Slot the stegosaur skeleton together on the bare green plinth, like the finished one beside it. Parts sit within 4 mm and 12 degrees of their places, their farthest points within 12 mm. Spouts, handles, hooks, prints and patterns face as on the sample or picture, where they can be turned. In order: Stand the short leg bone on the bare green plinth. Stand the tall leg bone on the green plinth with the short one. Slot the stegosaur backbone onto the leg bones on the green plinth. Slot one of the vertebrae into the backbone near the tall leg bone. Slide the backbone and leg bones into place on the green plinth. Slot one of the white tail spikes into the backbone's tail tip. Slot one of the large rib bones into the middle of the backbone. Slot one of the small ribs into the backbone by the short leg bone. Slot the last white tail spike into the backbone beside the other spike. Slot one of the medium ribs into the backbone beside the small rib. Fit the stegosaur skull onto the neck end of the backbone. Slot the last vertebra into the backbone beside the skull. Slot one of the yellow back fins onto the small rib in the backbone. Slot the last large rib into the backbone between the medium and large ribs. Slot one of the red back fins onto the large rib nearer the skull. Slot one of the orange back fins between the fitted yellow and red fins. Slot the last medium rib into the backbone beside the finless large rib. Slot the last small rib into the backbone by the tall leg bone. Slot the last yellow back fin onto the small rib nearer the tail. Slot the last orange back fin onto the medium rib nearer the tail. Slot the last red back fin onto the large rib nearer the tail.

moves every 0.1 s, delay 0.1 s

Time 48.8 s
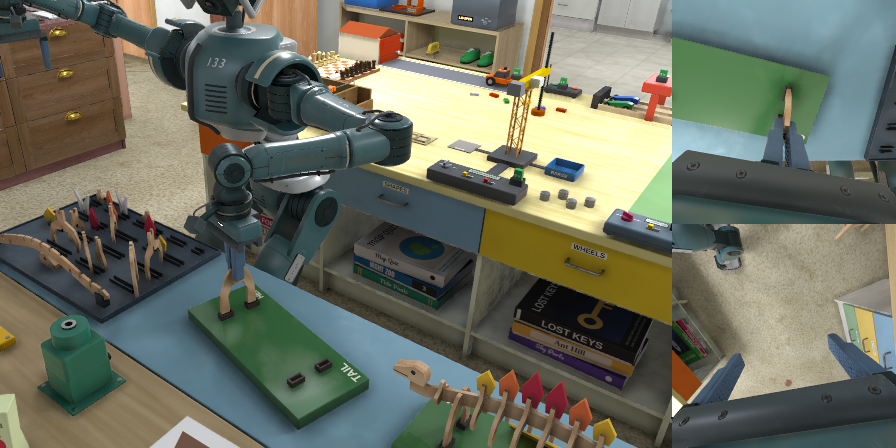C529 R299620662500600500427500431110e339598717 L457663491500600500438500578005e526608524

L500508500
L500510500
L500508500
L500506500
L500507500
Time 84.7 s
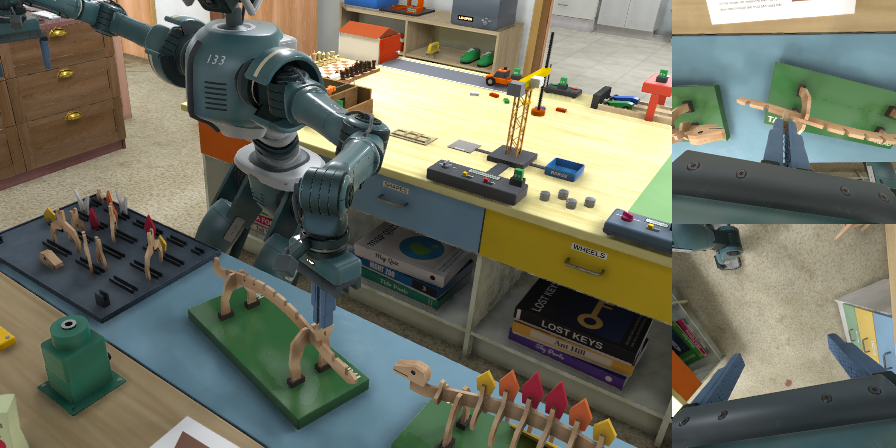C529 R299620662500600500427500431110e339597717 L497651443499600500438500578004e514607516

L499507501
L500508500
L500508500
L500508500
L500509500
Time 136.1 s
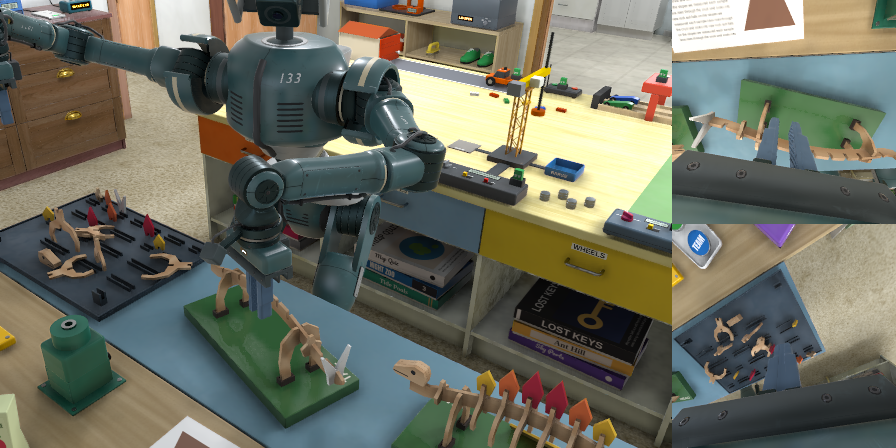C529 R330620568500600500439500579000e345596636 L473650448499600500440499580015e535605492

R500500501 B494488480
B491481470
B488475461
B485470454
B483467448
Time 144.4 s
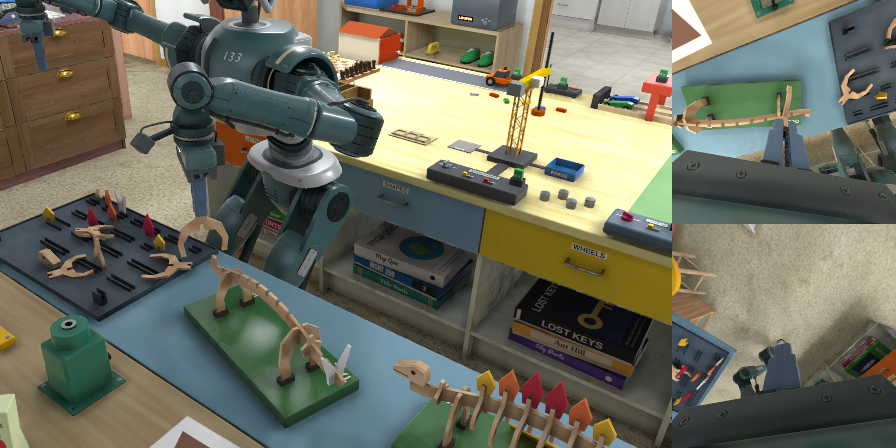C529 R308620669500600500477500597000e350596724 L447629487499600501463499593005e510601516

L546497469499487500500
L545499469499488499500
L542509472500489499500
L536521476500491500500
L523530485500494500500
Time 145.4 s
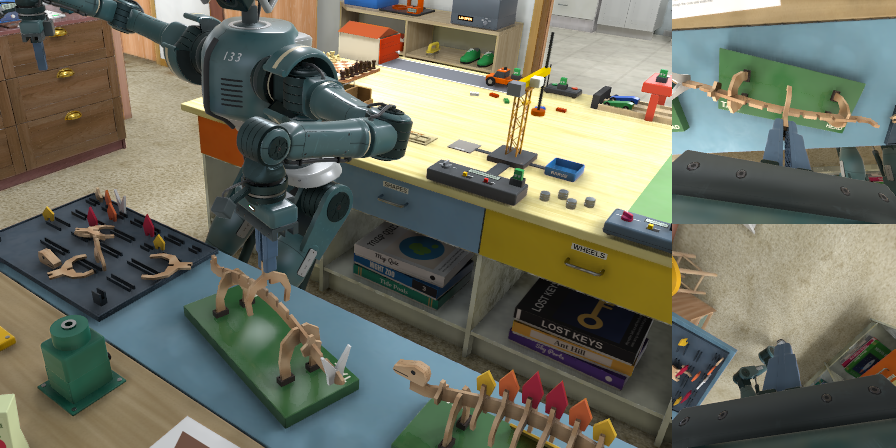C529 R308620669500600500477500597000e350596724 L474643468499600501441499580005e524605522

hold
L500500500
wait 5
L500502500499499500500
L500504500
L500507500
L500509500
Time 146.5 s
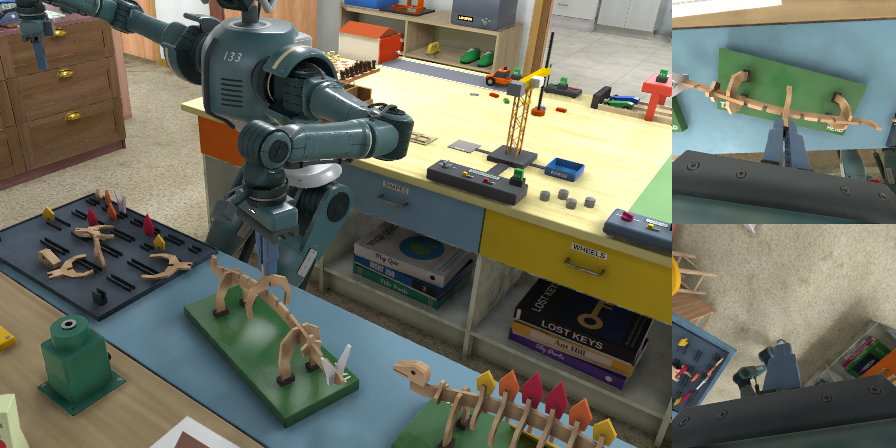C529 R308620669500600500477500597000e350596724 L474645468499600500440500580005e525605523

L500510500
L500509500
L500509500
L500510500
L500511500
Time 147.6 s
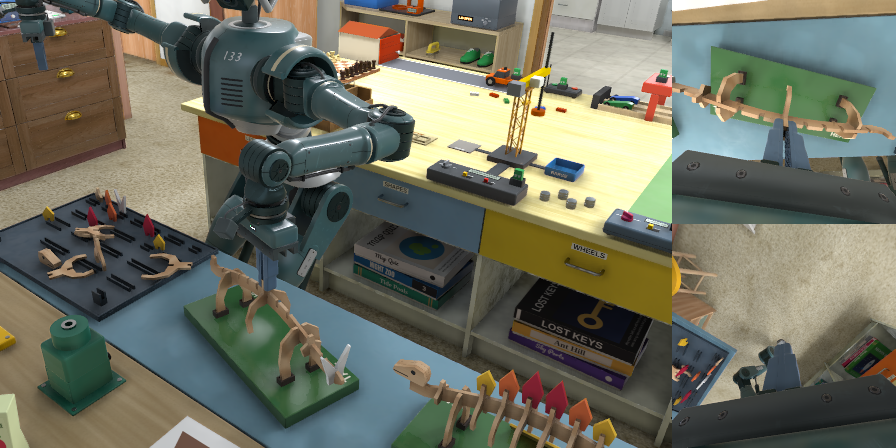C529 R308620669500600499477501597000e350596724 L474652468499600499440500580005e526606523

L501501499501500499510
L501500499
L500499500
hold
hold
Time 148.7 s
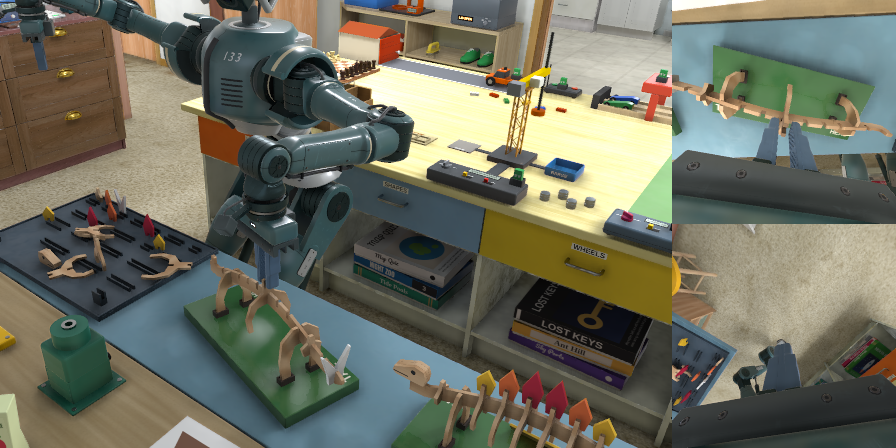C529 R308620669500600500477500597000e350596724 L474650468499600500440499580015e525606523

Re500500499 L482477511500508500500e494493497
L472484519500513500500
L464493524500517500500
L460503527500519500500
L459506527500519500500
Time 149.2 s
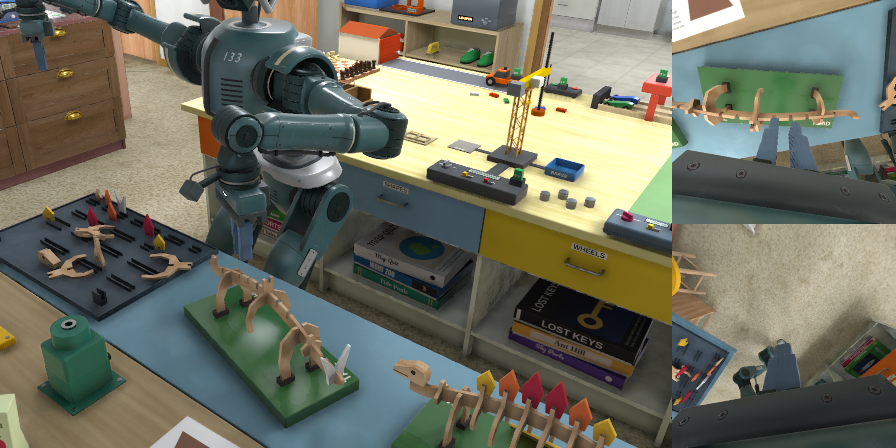C529 R308620669500600500477500597000e350596724 L463641475499600499455500589015e522603521

L460508526500519500500
L460510526501519500500
L460511527501519500500
L460511527500519500500
L460511527500519501500
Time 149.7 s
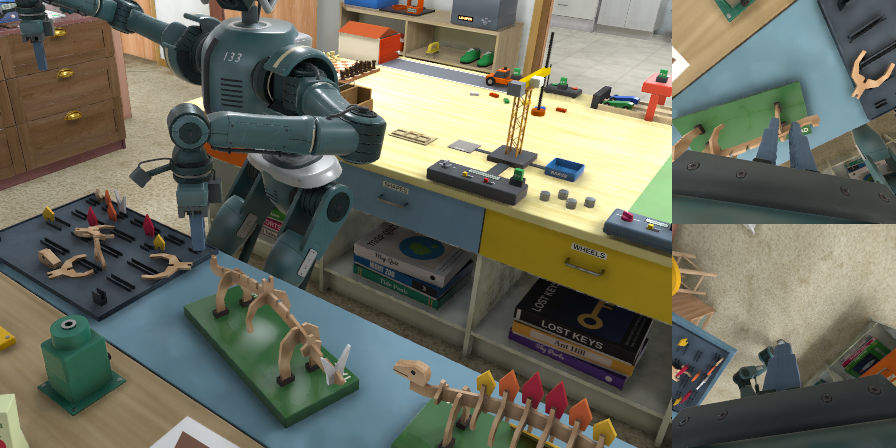C529 R308620669500600500477500597000e350596724 L440646492500600500491500600015e512604517

L460512527500519501500e472499492
L460512527500519500500
L460511527500519500500
L460511526501519500500
L460511526500519500500
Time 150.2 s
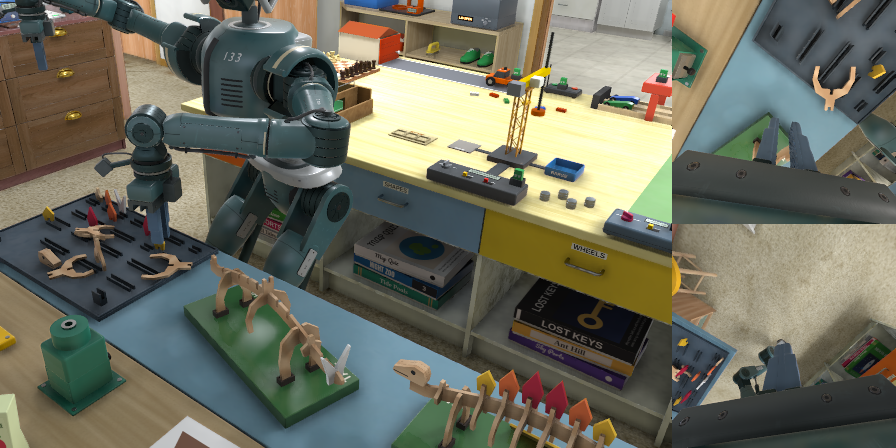C529 R308620669500600500477500597000e350596724 L421652505500600500523501597015e497604512

L460511526500519501500
L460512527500519501500
L460512527500519500500
L460511527500519500500
L461512526500518500500e460501506
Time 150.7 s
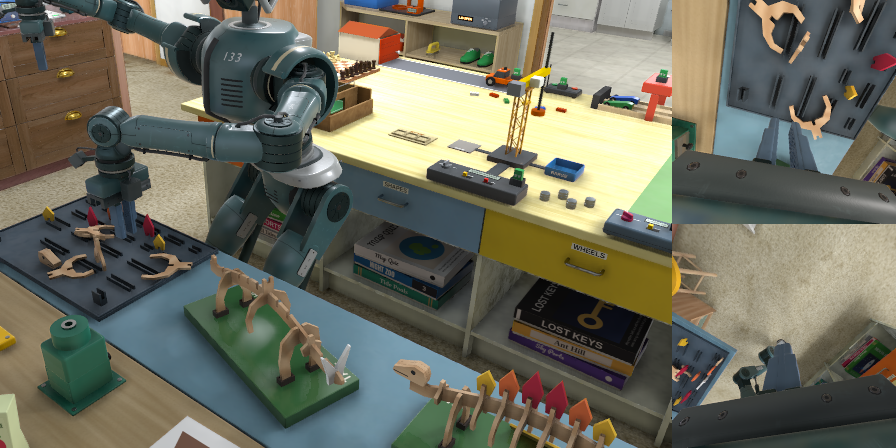C529 R308620669500600500477500597000e350596724 L401658519500600500555500584015e476607512

L463512524500517500500
L468510521500515501500
L474508517500512501500
L482508512500509500500
L487507509500506500500
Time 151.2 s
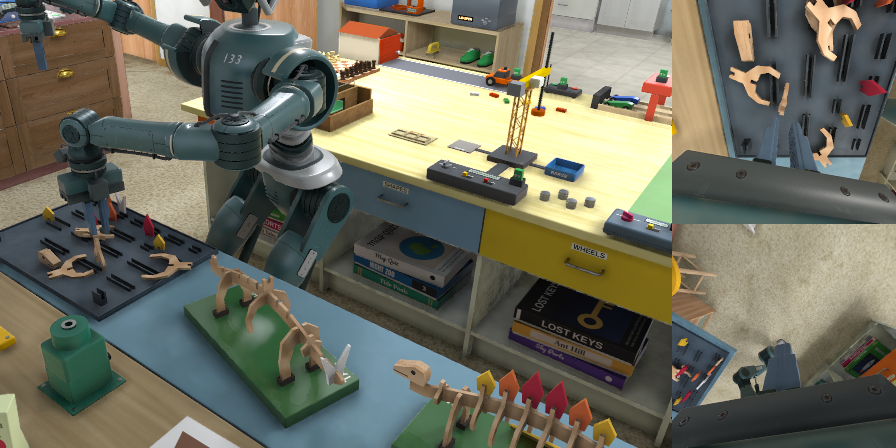C529 R308620669500600500477500597000e349597724 L383663531500600500576500564015e458609516

L493505505
hold
hold
hold
L500502499
L500505499501501501500
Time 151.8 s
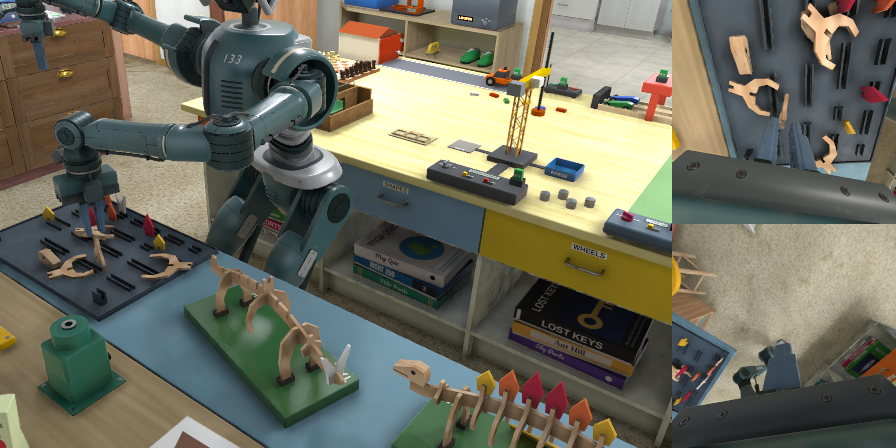C529 R308620669500600500477500597000e349597724 L380666534500600500580500560015e454610518

L500509499
L500511500
L500512500
L500512500
L500509500
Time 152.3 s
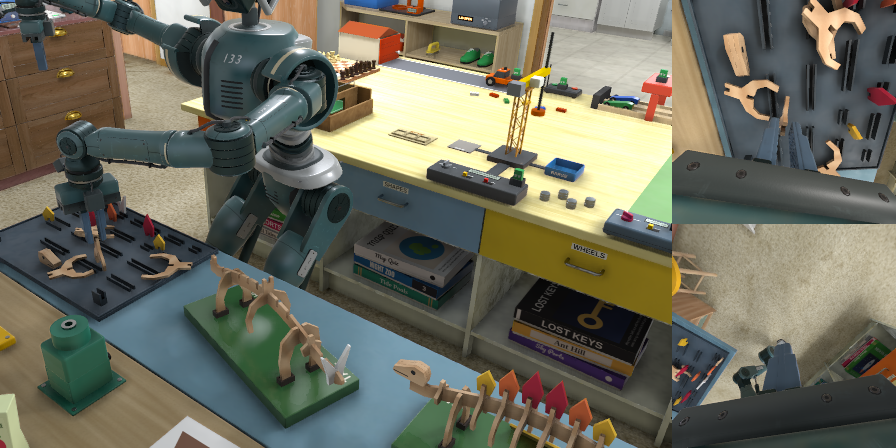C529 R308620669500600500477500597000e349597724 L380671534499600501580500560015e454612518

L500505501
hold
L500501500
L500500500500500500485
L500500500
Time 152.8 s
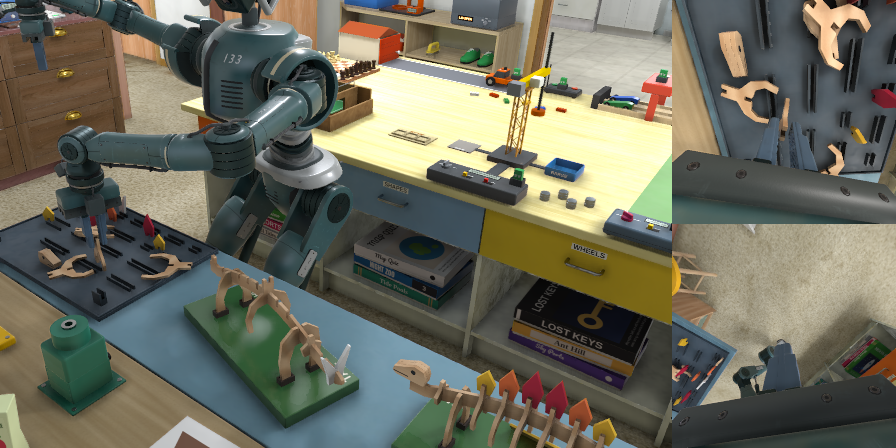C529 R308620669500600500477500597000e349597724 L380673534499600501580500560015e454613518

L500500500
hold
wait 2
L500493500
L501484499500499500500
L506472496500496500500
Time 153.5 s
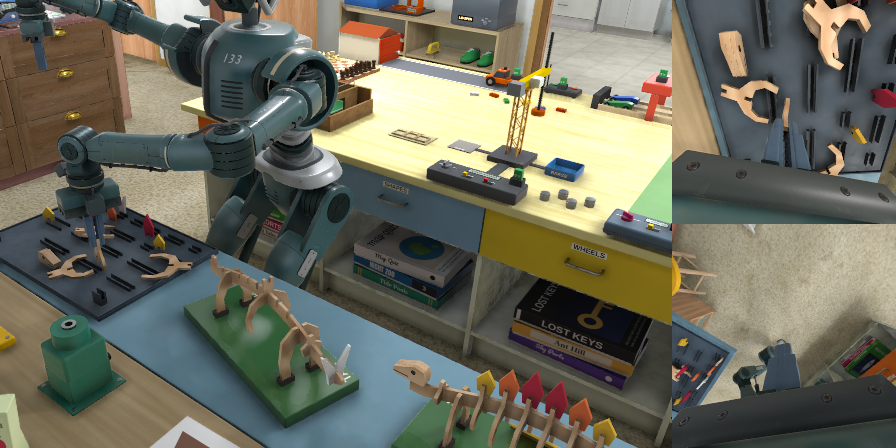C529 R308620669500600500477500597000e349597724 L380672534499600501580500560005e454613518

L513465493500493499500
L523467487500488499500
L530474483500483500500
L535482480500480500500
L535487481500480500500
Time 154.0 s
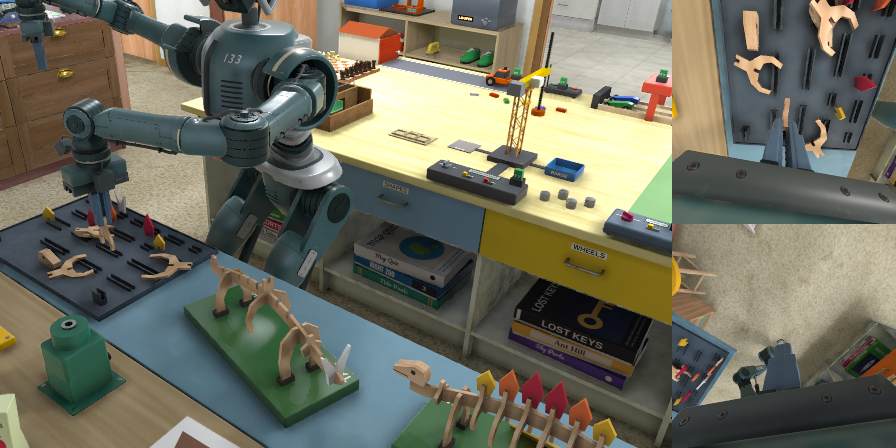C529 R308620669500600500477500597000e349597724 L388657529499600500569500572006e463606515

L535489481500481499500
L535490480500481499500
L535490480500480500500
L536489480500480500500
L536489481500481499500
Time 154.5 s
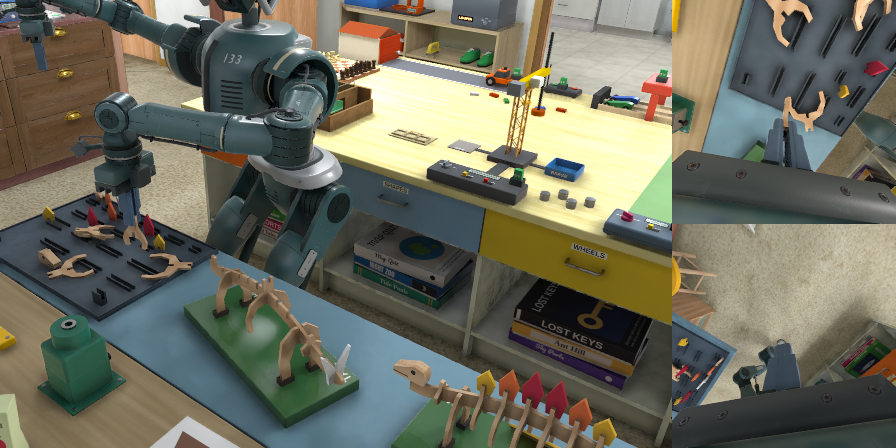C529 R308620669500600500477500597000e349597724 L407651518499600500539500592005e482604512

L535489480500481499500
L535489480500481500500
L535489480500480500500e532495506
L535489481500480500500
L535489481500481499500
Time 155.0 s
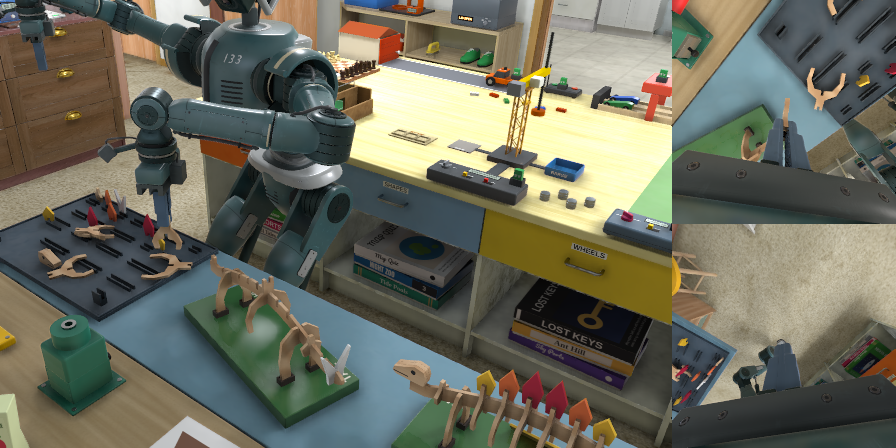C529 R308620669500600500477500597000e349597724 L425645507499600500504500600005e500603513

L535490481500481499500
L535491480500481500500
L535492480500481500500
L535494480500481500500
L534498481500481500500
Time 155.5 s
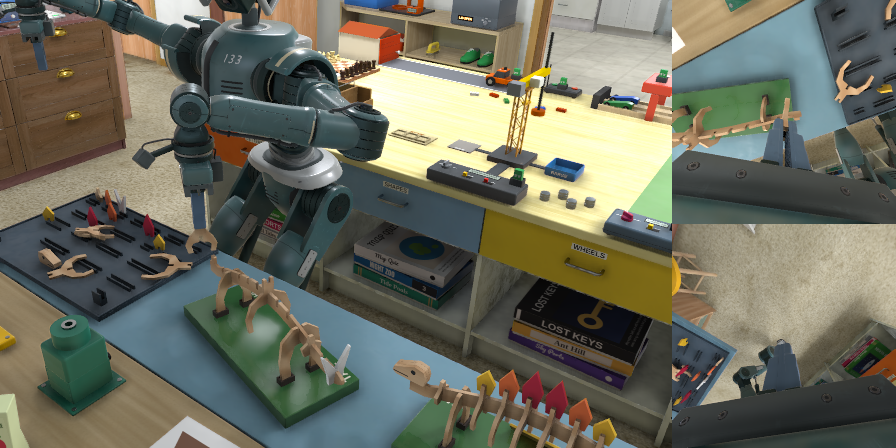C529 R308620669500600500477500597000e349597724 L443640496499600500469500595005e514603517

L532503482500482500500
L528512484500484499500
L521518488500488499500
L512519493500493500500
L506516497
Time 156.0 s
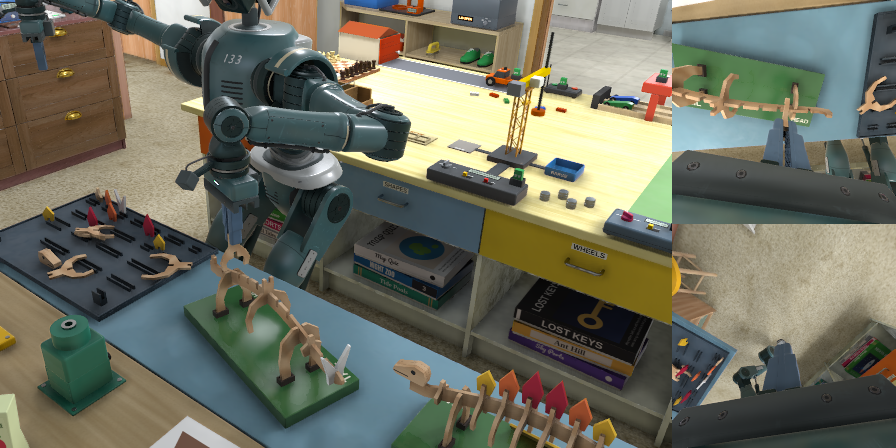C529 R308620669500600500477500597000e349597724 L458643487499600500442500582005e524605522

L502509499
L500503500
hold
hold
L500502501500499500500
L499505501
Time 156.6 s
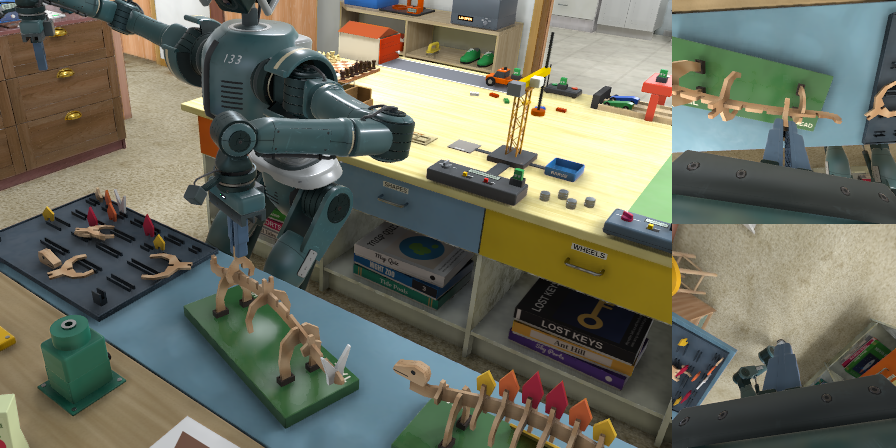C529 R308620669500600500477500597000e349597724 L460647487499600500441500580005e526606523

L500507500499500500500
L500509500
L500510500
L500510500
L500509500
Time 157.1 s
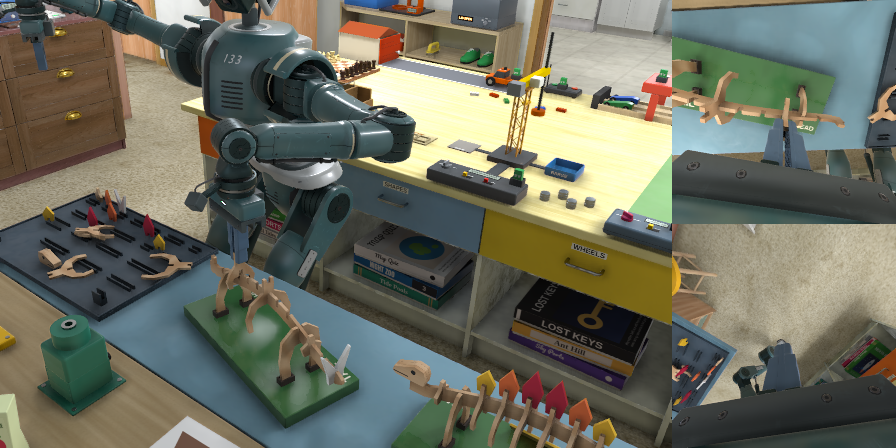C529 R308620669500600500477500597000e349597724 L460651487499600499440500580005e526606523

L500510500
L500511500
L501511500
L501514500
L501516499
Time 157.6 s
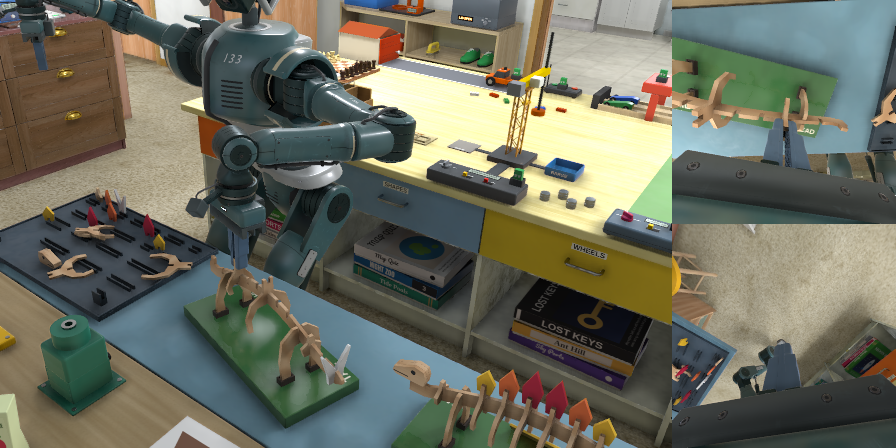C529 R308620669500600499477501597000e349597724 L460654487498600498440500580005e527607524

hold
L500507500
hold
hold
L500503500
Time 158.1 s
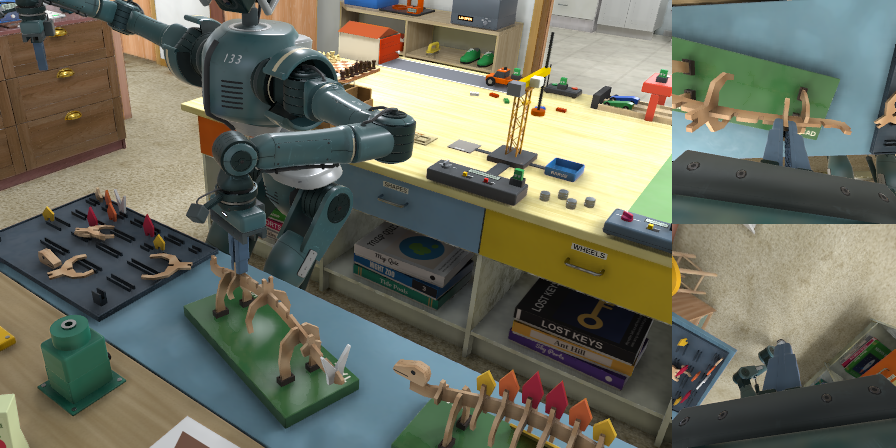C529 R308621669500600500477500597000e349597724 L460656487499600498440500580005e527607524

L500500500501500500510
hold
hold
hold
hold
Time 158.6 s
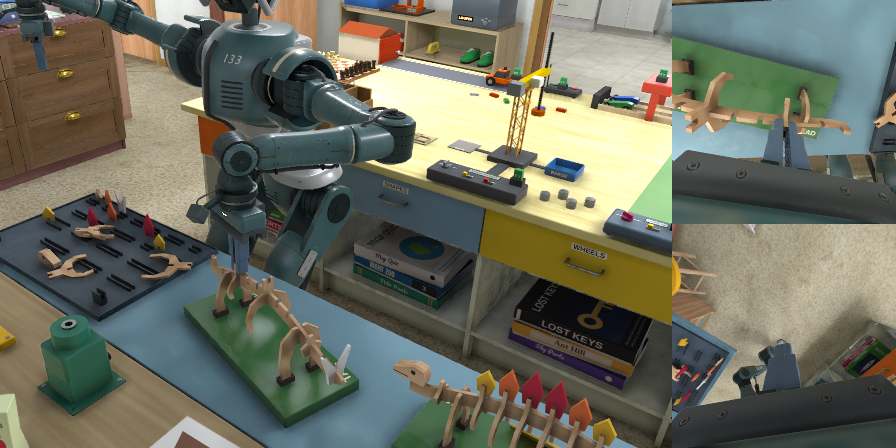C529 R308620669500600500477500597000e349597724 L460656487499600499440500580009e527607524

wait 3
L500499500
L500497500
L500491500
L499485501
L493480508500503500500
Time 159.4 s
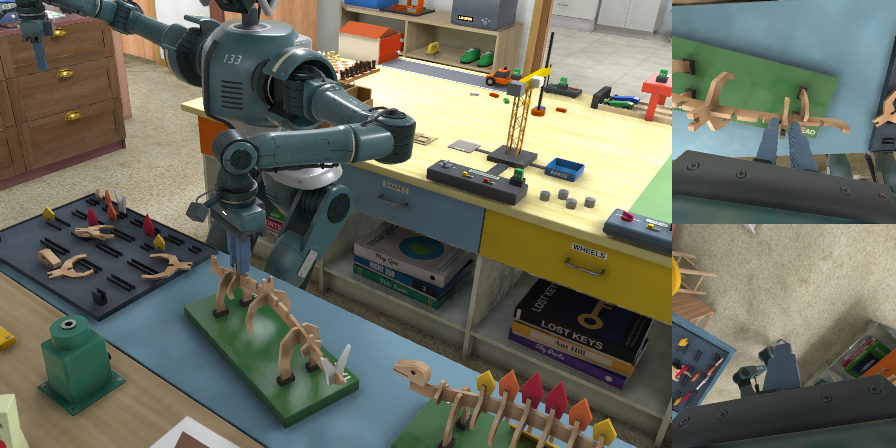C529 R308620669500600500477500597000e349597724 L460655487499600499440500580015e527607524

L485480517500507499500
L476486528500512499500
L469495537500515500500e487496493
L465501541500517500500e483496491
L465504541500517500500e478497489
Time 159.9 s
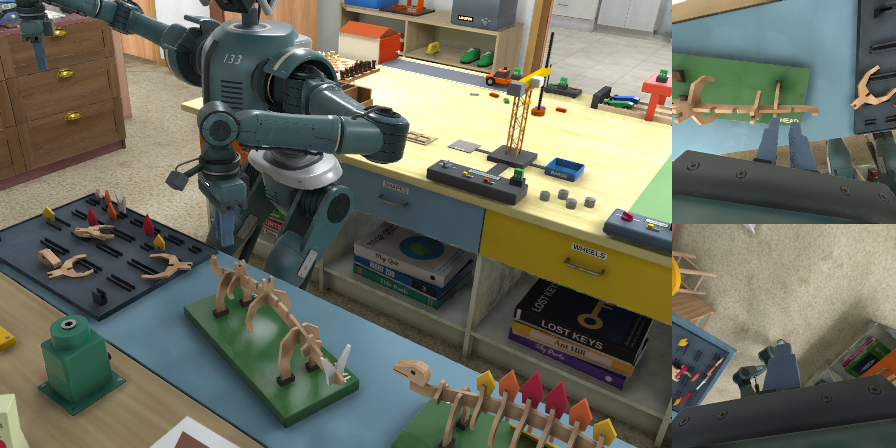C529 R308620669500600500477500597000e349597724 L451647498499600499453500588015e522605521

L465506541501517500500e474498488
L465507541501516500500e472497488
L465508541500517500500
L466508541500517500500
L466509541501517500500
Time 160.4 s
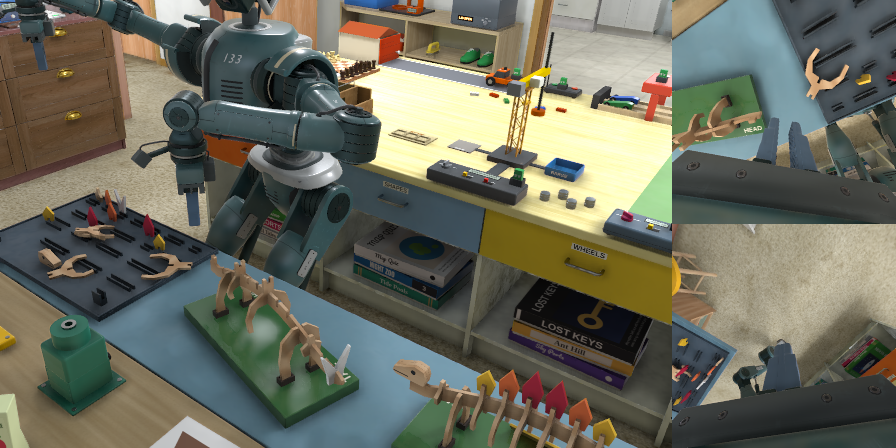C529 R308620669500600500477500597000e349597724 L433650520500600499482501598015e508604515

L466509541501516500500
L465509541500516500500
L465508541500517501500e452498497
L466509541501517501500
L466508540501516500500
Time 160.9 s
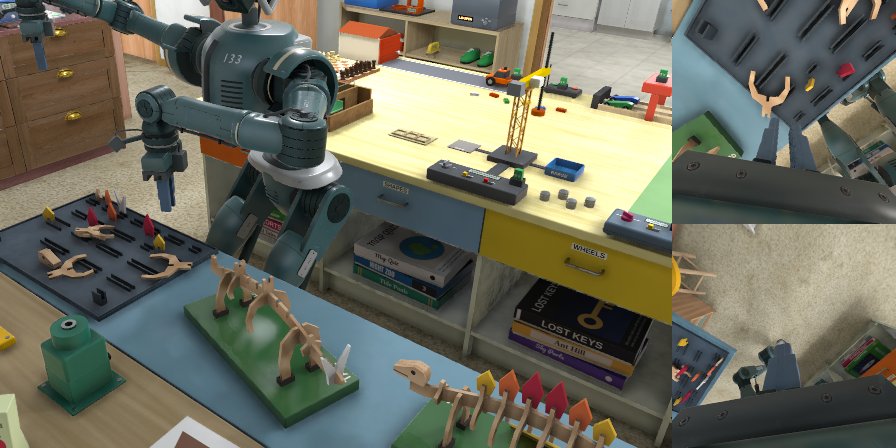C529 R308620669500600500477500597000e349597724 L415654542500600499513501599015e484604512

L465508540500516500500
L465509540500517500500
L466509541500517500500
L466509541500516501500
L466510540500516501500
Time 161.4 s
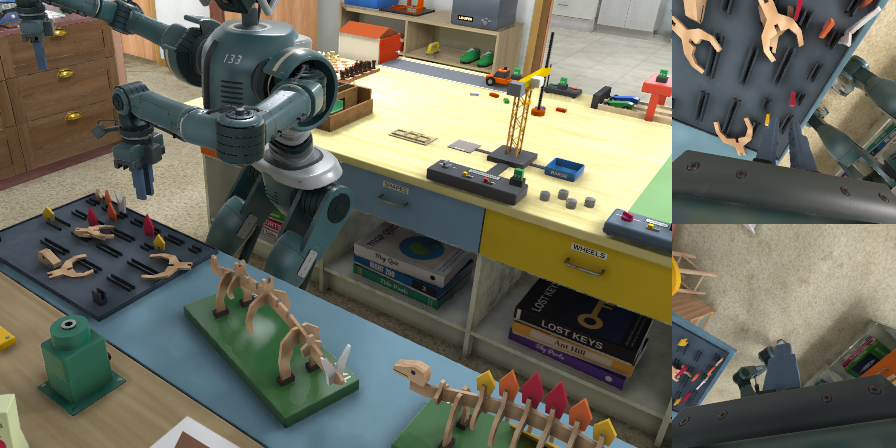C529 R308620669500600500477500597000e349597724 L398659564500600500542500591015e457606517

L466511540501516500500
L467512539501516500500
L469513536500515501500
L474515530500513501500
L480515523500510500500
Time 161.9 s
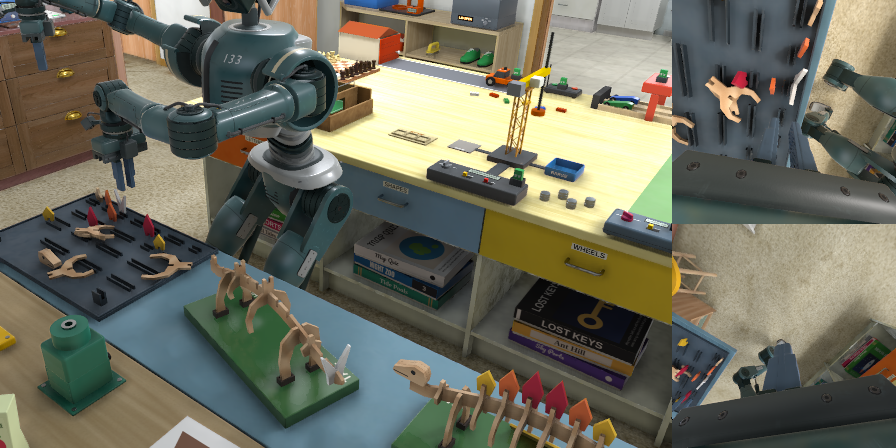C529 R308620669500600500477500597000e349597724 L380665585500600500566500575015e434609531

L487513515500506501500
L493512508500503501500
L498507503
hold
L500500500
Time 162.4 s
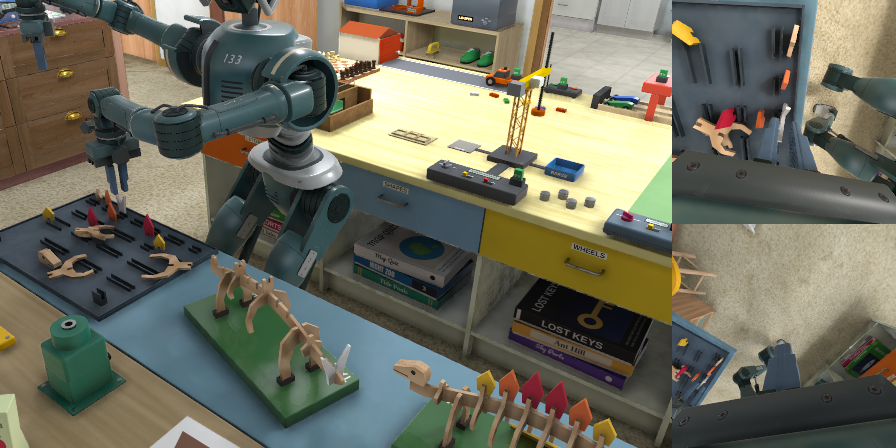C529 R308620669500600500477500597000e349597724 L374671592500600500574500568015e427613538

hold
L500500500
hold
L500501500
L500504500501500500500
L500507500
L500510499
L500512500
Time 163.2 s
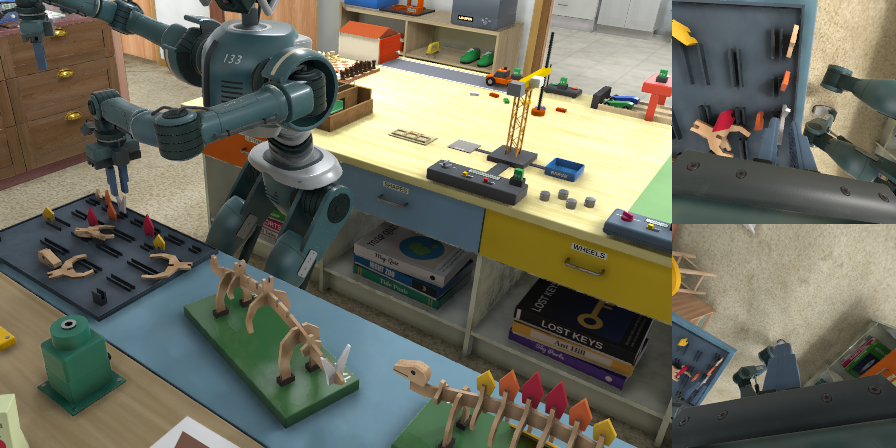C529 R308620669500600500477500597000e349597724 L374673592499600501574500568015e427614537

L501512500
L500510500
L500507500
hold
hold
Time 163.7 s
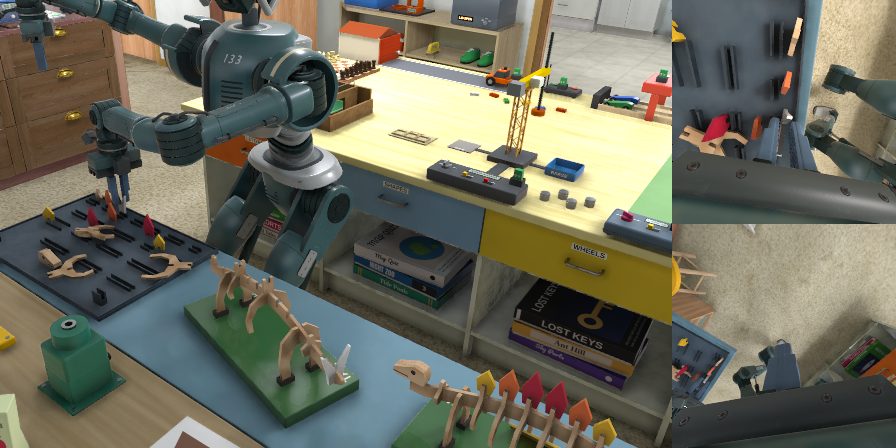C529 R308620669500600500477500597000e349597724 L374678592499600501574500568015e427617538

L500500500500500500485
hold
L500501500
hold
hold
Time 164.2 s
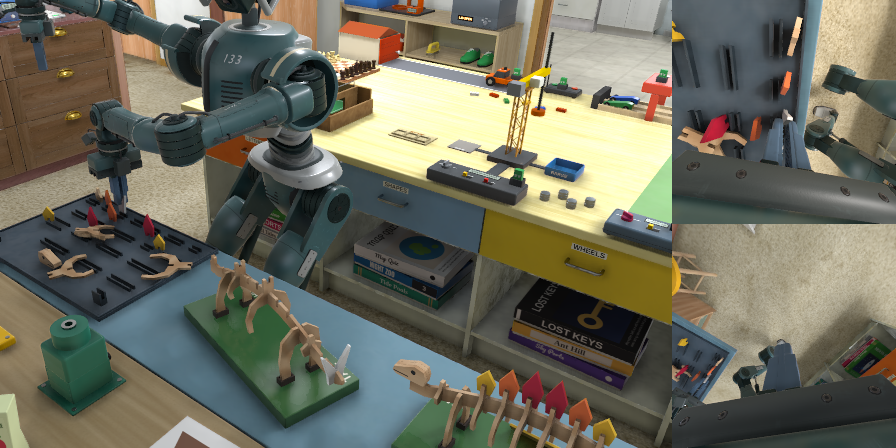C529 R308620669500600500477500597000e349597724 L374678592499600501574500568005e427617538

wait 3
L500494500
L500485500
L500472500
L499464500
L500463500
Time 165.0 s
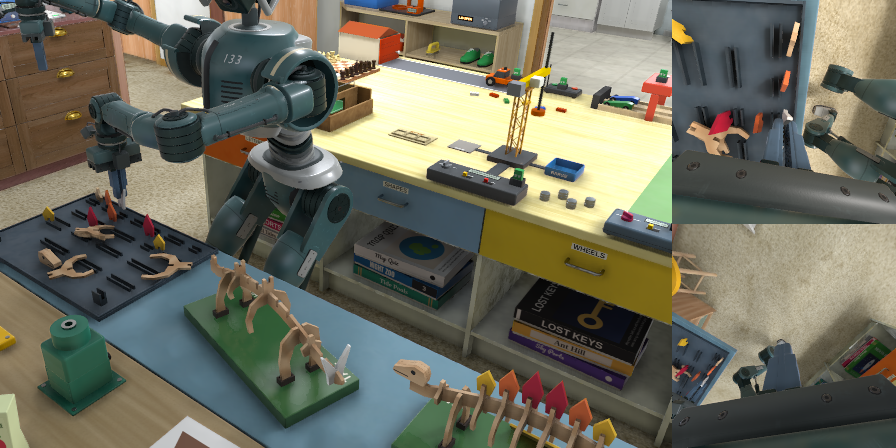C529 R308620669500600500477500597000e349597724 L375674592499600501574500568005e427614537

L500466500
L500474500
L500482500
L500492500
hold
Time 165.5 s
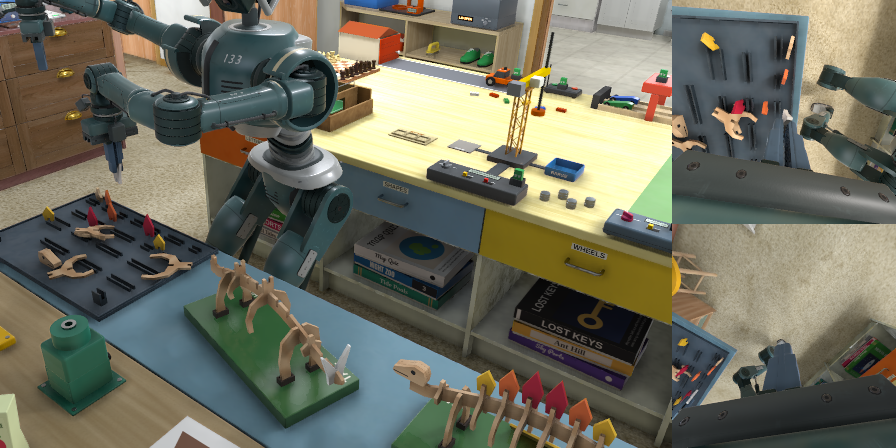C529 R308620669500600500477500597000e349597724 L375658592499600501574500568005e427606537

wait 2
L500500500
B500501501
B500504502
B500509504
B500514506
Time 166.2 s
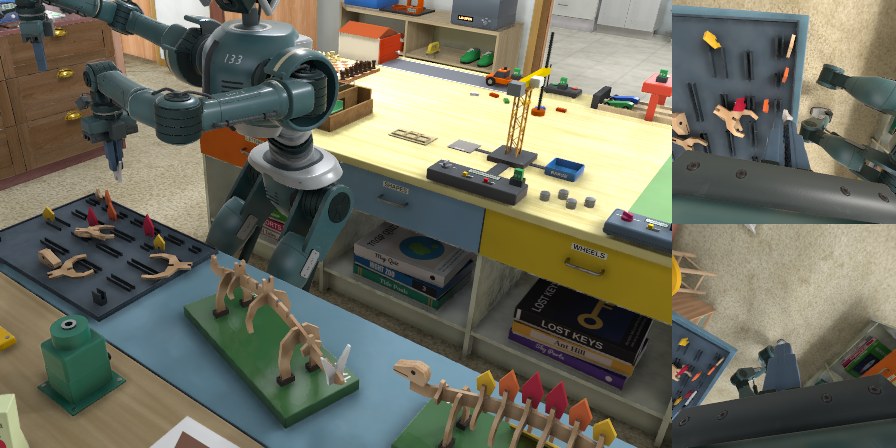C529 R309621668500600500477500597000e350597723 L375656591500600501573500568005e428605537

B501518508
B501522510
B500525511
B500529513
B500532514
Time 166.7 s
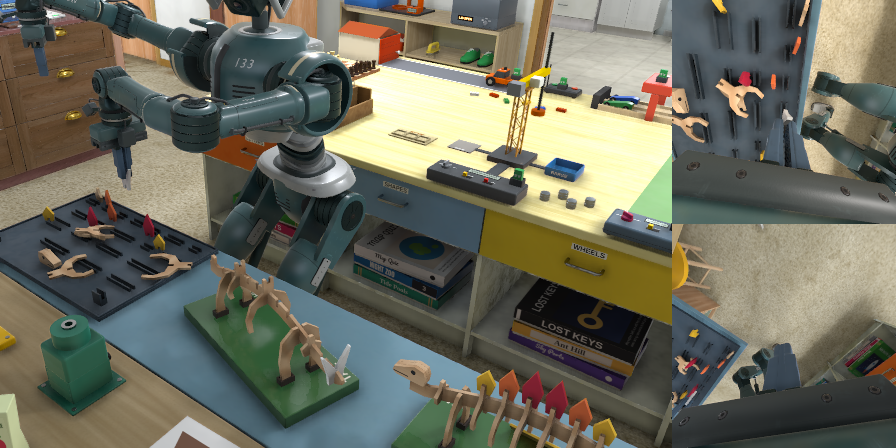C529 R315620654500600500473500596000e354597712 L384656580500600501571500570005e437605528

B501534516
B501536517
B500538517
B500539517
B500539518
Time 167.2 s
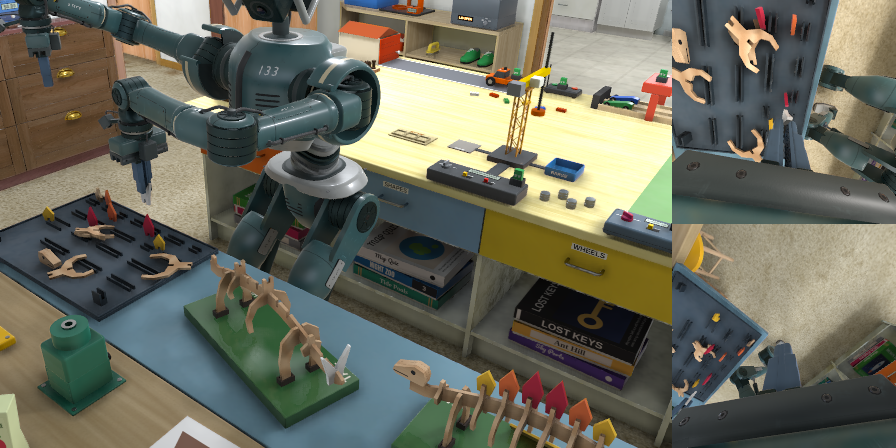C529 R326621634500600500468500595000e362597693 L399656564500600501567500574005e456605514

B500538518
B500538518
B501537517
B501535516
B500532514
